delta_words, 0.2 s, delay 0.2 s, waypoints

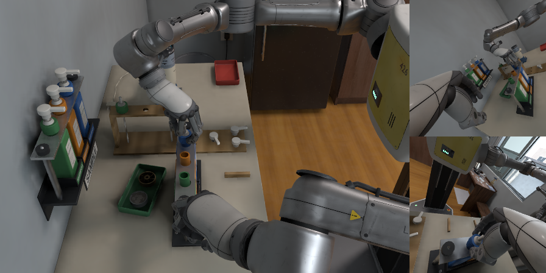R -61 666 770, 4 100 -2, 80 -4 -59, 24, tips 15 31 134, 26 71 135, 7 71 135, -11 46 60. L -20 575 413, -30 91 29, 65 42 -63, 30, tips 15 -28 134, 26 -73 135, 7 -74 135, -11 -43 71. Base. Camera 1638, -1 66 75, 100 2 0

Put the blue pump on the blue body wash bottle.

R right 1 away 1 cw 37 close 15t501527490i497485495m499488495r500499501 L away 1 open 1t500501500m500500500r500500500 B500500500
